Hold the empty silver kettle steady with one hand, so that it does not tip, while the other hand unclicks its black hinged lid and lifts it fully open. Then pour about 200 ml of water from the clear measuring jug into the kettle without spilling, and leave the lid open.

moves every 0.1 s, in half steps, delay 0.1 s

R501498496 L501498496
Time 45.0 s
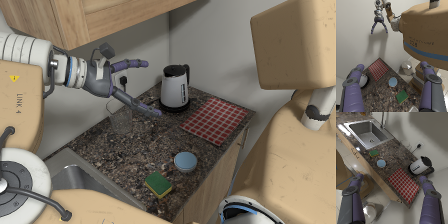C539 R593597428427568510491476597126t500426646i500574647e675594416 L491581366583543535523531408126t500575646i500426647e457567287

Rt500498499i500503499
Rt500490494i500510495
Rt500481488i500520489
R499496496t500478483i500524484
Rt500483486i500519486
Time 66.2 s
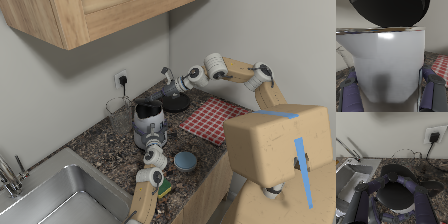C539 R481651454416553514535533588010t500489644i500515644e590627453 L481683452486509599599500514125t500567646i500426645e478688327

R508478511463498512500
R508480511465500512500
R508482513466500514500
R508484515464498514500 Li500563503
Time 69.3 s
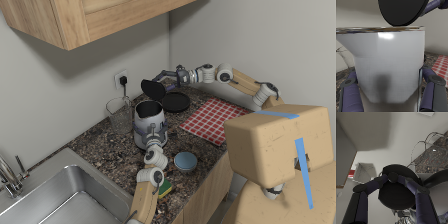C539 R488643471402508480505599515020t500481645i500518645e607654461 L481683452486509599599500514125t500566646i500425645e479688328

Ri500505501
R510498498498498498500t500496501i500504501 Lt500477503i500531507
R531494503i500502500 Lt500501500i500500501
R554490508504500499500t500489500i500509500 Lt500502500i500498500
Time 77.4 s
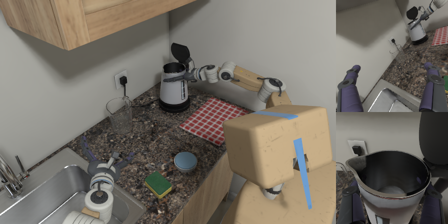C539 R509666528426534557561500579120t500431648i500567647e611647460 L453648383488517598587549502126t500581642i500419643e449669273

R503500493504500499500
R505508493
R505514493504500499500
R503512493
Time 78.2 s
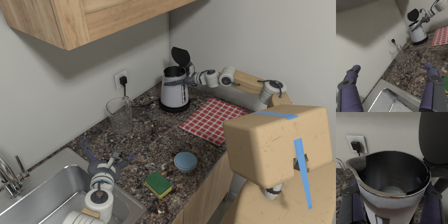C539 R510671528425533558561499579120t500431648i500567647e613650461 L453648383488517598587549502126t500581642i500419643e449669273

hold
R501500496
R501504496t500529504i500450500
Rt500510503i500483504
Rt500499500i500501500
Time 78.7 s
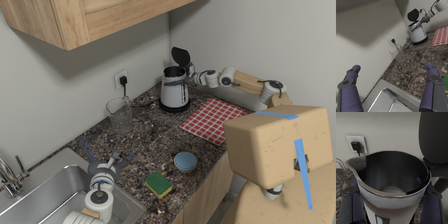C539 R510671528425533558561499579120t500431648i500567647e613650461 L453648383488517598587549502126t500581642i500419643e449669273

Rt500497500i500503500
Rt500496499i500504500
Rt500492496i500508497
Rt500492495i500508496
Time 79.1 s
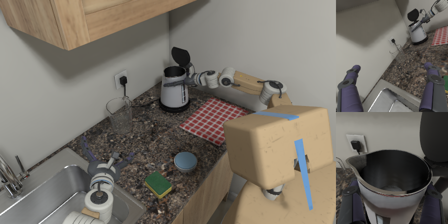C539 R510672527426533558561499579126t500426646i500574646e613650461 L453648383488517598587549502126t500581642i500419643e449669273

Rt500495497i500505497
Rt500499499i500502499
Rt500501501
hold
hold
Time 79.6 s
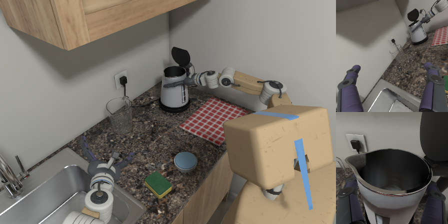C539 R510672527426533558561498579126t500420643i500580643e613650461 L453648383488517598587549502126t500581642i500419643e449669273

R505496495
R520488483
R537480468
R555470453
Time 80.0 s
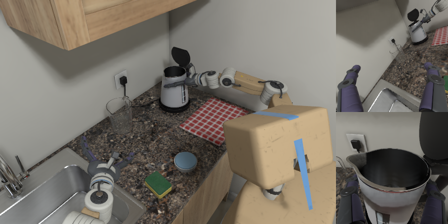C539 R513671525426533558561498579126t500420643i500579643e618650460 L453648383488517598587549502126t500581642i500419643e449669273

R566466445
R569466436
R559470428t500503501i500496502
R515486419500498502500t500510504i500488505
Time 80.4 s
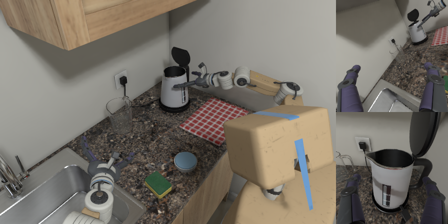C539 R526665514426532559562498579126t500420643i500579644e633651456 L453648383488517598587549502126t500581642i500419643e449669273

R466508416500496502500t500502501i500497501
R433522420500496502500t500512504i500481506e454490517
R422526429500496502500t500497499i500504499e438488518
R420526430503496504500i500506498
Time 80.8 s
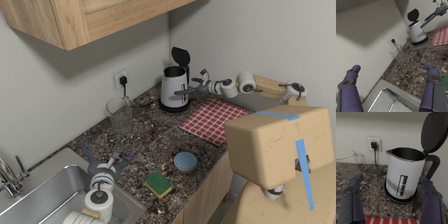C539 R521667499424531558560499580126t500428647i500570647e630650457 L453648383488517598587549502126t500581642i500419643e449669273

R420528430503496504500
R420526428503496504500
R420528430502496502500
R420528430500496502500
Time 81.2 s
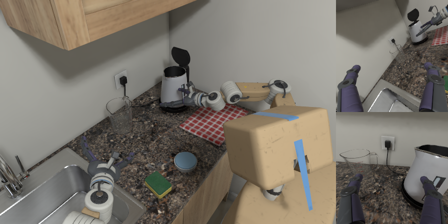C539 R501674483422528556558499582126t500424645i500576646e609650461 L453648383488517598587549502126t500581642i500419643e449669274

R420528430501496504500
R422528431503496504500
R423528433503496504500
R426526439
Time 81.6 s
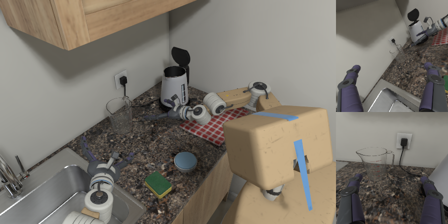C539 R484680469420527554556499583126t500423645i500576645e590653459 L453648383488517598587549502126t500581642i500419643e449669274

R431528448502498502500e419512472
R444530468502498502500e436496478
R459530486e452490477
R479518497500498502500e474492490
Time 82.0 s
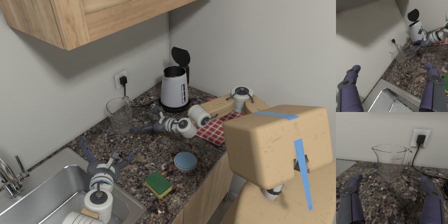C539 R471686460419525553555499584126t500423645i500576645e578654455 L453648382488517598587549502126t500581642i500419643e449669273

hold
hold
hold
hold
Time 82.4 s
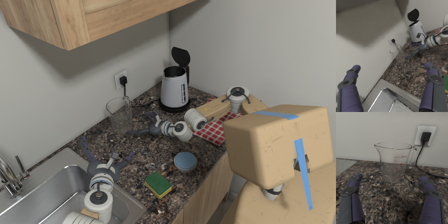C539 R468689460419525553554499584126t500423645i500576645e575653454 L453648382488517598587549502126t500581642i500419643e449669273

hold
R502496502
hold
R502498502
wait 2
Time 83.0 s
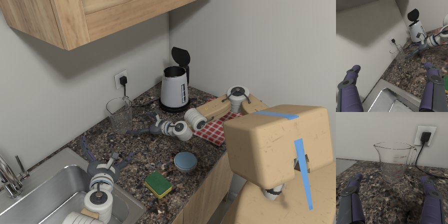C539 R468689460419525553554499584126t500423645i500576645e575653454 L453648382488517598587549502126t500581642i500419643e449669273

hold
R485500508500506500500t500502501i500499501
R467504519502510500500
R450510528502510500500
R443514535500510500500t500504501i500495501e439504463
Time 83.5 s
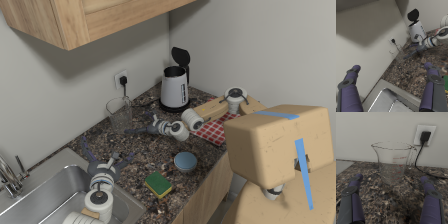C539 R464690463421524556557499582126t500425646i500576646e571654452 L453648382488517598587549502126t500581642i500419643e449669273

R438516542t500510503i500485504e438508455
R436514547500504502500t500502500i500497500e440516453
R446514543498502502500t500511503i500483504
R457510533t500497498i500505498
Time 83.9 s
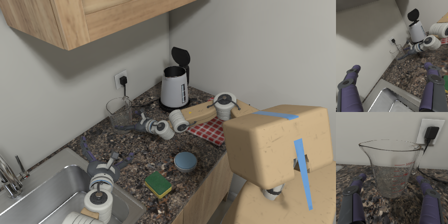C539 R451694472424524560561499579118t500432648i500566649e559656444 L453648382488517598587549502126t500581642i500419643e449669273

R470508527t500496498
R479504520t500493497
R489502510t500497499
hold
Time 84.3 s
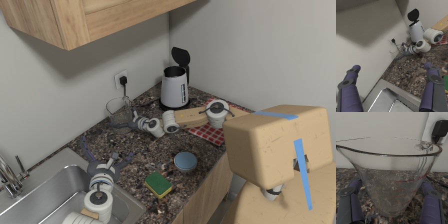C539 R443696478424524560562500579124t500429646i500569647e552660437 L453648382488517598587549502126t500581642i500419643e449669273

Rt500501501
Rt500507501i500495500
Rt500506500
Rt500501500i500496500
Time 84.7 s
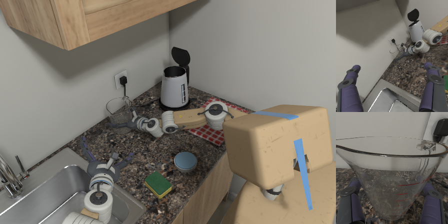C539 R442696478424524560561500579119t500432646i500568647e552660436 L453648382488517598587549502126t500581642i500419643e449669273

Rt500496500i500496500
Ri500496500
Ri500496500
Ri500496500
Ri500496500
Rt500502500i500501500
R504496499t500517503i500479502
Rt500533503i500456497
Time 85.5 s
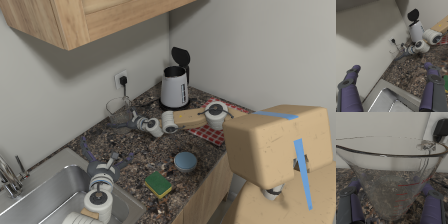C539 R442696478424524560562500579110t500433647i500559647e552660436 L453648382488517598587549502126t500581642i500419643e449669273

Rt500542501i500440489
Rt500536501i500440488
Rt500532501i500438488
Ri500441489
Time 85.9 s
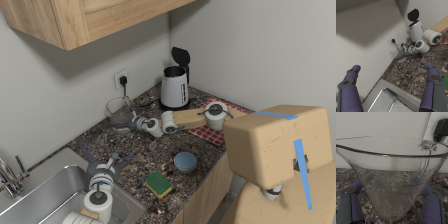C539 R442696478424524560561500579101t500441647i500559647e552660436 L453648382488517598587549502126t500581642i500419643e449669273

hold
hold
hold
hold
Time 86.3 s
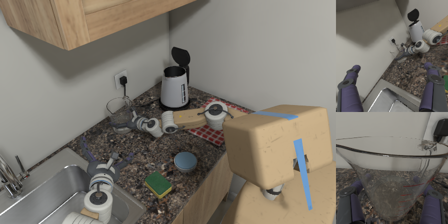C539 R442696478424524560561500579101t500441647i500559647e552660436 L453648382488517598587549502126t500581642i500419643e449669273

hold
hold
R506494501
hold
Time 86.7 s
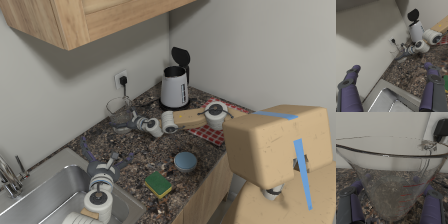C539 R442696479424524560562500579101t500441647i500559647e552660436 L453648382488517598587549502126t500581642i500419643e449669273

R506496499
hold
R506490497
R506480497500498500500
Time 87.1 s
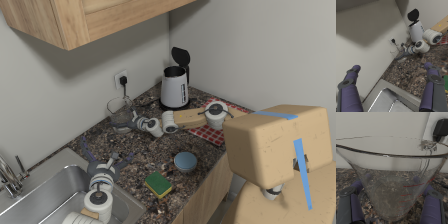C539 R442696479424524560561500579101t500441647i500559647e552660436 L453648382488517598587549502126t500581642i500419643e449669273

R509472493500492500500
R516472485500480500500
R523476480500470500500
R525482480500464500500
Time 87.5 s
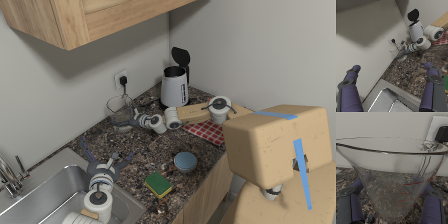C539 R444692476418524552554499584101t500441647i500559647e556657440 L453648382488517598587549502126t500581642i500419643e449669273

R525488478498462500500
R525492476498460500500
R524494474500460502500
R524494474500462502500
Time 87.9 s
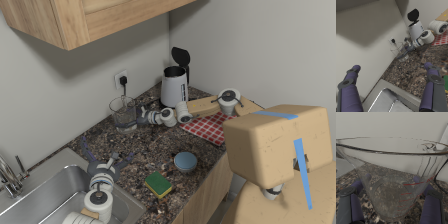C539 R449691470406524525525500597101t500441647i500559647e568653450 L453648382488517598587549502126t500581642i500419643e449669273

R524496474500460500500
R523496476500460500500
R523500476500460500500
R522502474500460500500
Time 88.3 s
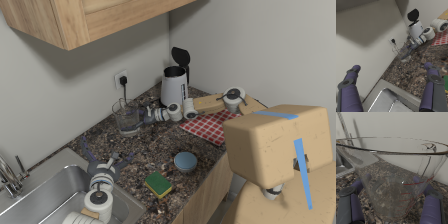C539 R452691465403524501501500600101t500441647i500559647e573653453 L453648382488517598587549502126t500581642i500419643e449669273

R523508476500464502500
R519514481500472502500
R512518486500482500500
R505514493500492500500
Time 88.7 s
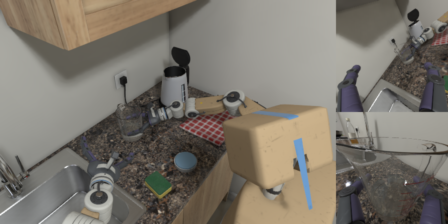C539 R456694461405524479478500598101t500441647i500559647e574657453 L453648383488517598587549502126t500581642i500419643e449669273

R503510495
hold
hold
hold
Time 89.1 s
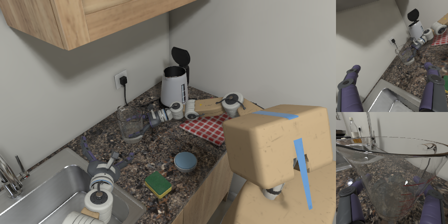C539 R456696460406524477476500597101t500442647i500559647e573660452 L453648382488517598587549502126t500581642i500419643e449669273

R502498498t500523502i500453496
Rt500508501i500484502
Rt500499500i500501500
Rt500497500i500503500
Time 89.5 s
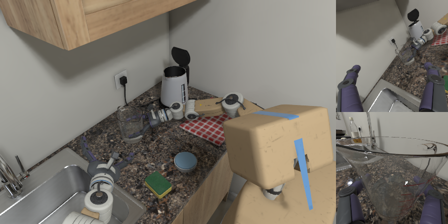C539 R456696460406524477476500597104t500440647i500561647e573660452 L453648382488517598587549502126t500581642i500419643e449669273

Rt500496501i500504501
Rt500490500i500512500
Rt500490499
Rt500488497i500506499
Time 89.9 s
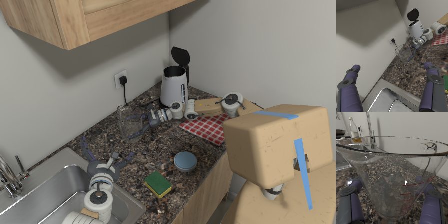C539 R456696460406524477476500597124t500431647i500572647e572660452 L453648382488517598587549502126t500581642i500419643e449669273

Rt500495499
Rt500499500
Rt500502501
R504498497500506500500
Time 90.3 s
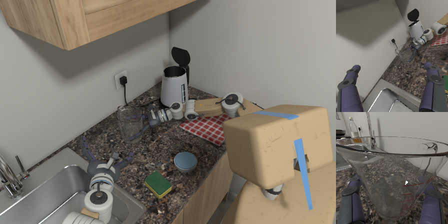C539 R456696460406524477476500597126t500424646i500574646e572660452 L453648382488517598587549502126t500581642i500419643e449669273

R502498498502516500500
R502496498502524500500
R504494497500530500500e505476503
R505494495500534500500
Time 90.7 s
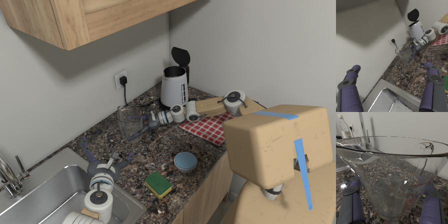C539 R456696460404524489489500599126t500425646i500574646e574658453 L453648382488517598587549502126t500581642i500419643e449669273

R503490495500536500500
R503488495500538500500
R503486495500538500500
R503482495500538500500
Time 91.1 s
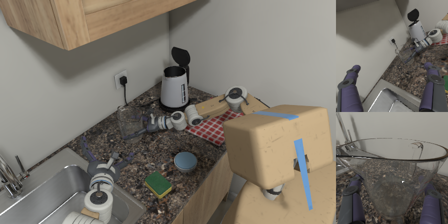C539 R456695460404524515516500599126t500425646i500574646e575653454 L453648382488517598587549502126t500581642i500419643e449669273

R503484495500538498500
R501486494502540500500
R501490494502538500500
R501494496500538500500
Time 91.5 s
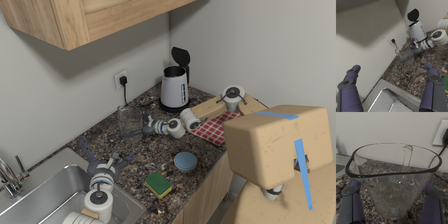C539 R457693460412524541542500591126t500425646i500574646e570651451 L453648382488517598587549502126t500581642i500419643e449669273

R500496498500540500500
R500496498500540500500
R499496496500538500500
R501498496500538500500
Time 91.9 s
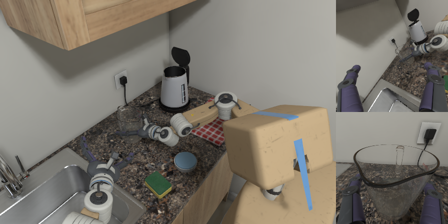C539 R457692460426524563565500576126t500425646i500574646e561655445 L453648382488517598587549502126t500581642i500419643e449669273

R502500498500534500500t500503500i500498500
R502500498500530500500t500510503i500486504
R502500498500524500500t500503500i500497500
R504500497500514500500t500510503i500483504
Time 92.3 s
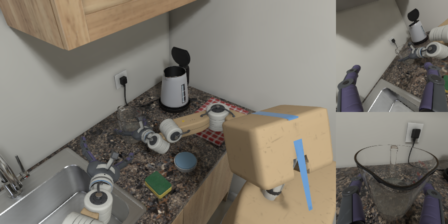C539 R457692460442524578580500560120t500431648i500567648e552662436 L453648382488517598587549502126t500581642i500419643e449669273

Rt500497498i500504498
Ri500505498
Rt500500498i500507498
Rt500505499i500503499
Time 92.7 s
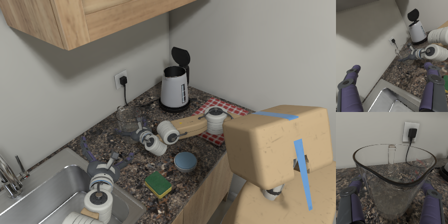C539 R457692460445524580583500556123t500430646i500569647e550664433 L453648382488517598587549502126t500581642i500419643e449669273

Rt500506500
Rt500505500
Rt500503500
hold
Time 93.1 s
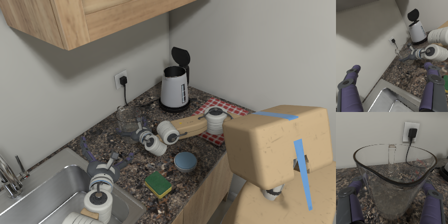C539 R457692460445524580582500557116t500437646i500570647e550664433 L453648382488517598587549502126t500581642i500419643e449669273

hold
Rt500501500
hold
Rt500501501i500492502
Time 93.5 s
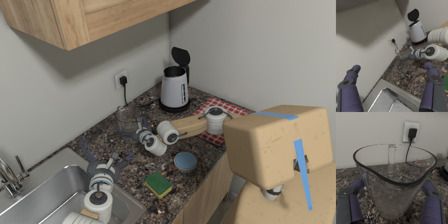C539 R457692460445524580582500557115t500439646i500570647e550664433 L453648382488517598587549502126t500581642i500419643e449669273

Rt500514502i500473504
Rt500529501i500452502
Rt500538497i500441494
hold
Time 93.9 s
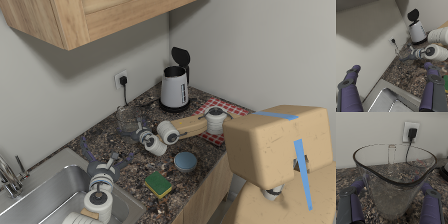C539 R457692460445524580582500557103t500442647i500562648e550664433 L453648382488517598587549502126t500581642i500419643e449669273

Rt500538497i500441493
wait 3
R504488501500496500500
R504482501500490500500
R506480501500482500500
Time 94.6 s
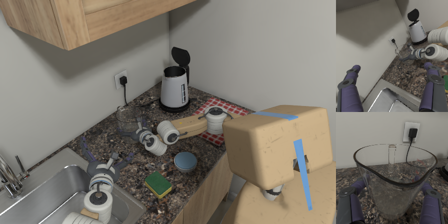C539 R457692460444524579582500558103t500443647i500562648e550664434 L453648382488517598587549502126t500581642i500419643e449669273

R506486501500472500500
R506488501500468500500
R509490503500466500500
R507492503500464500500
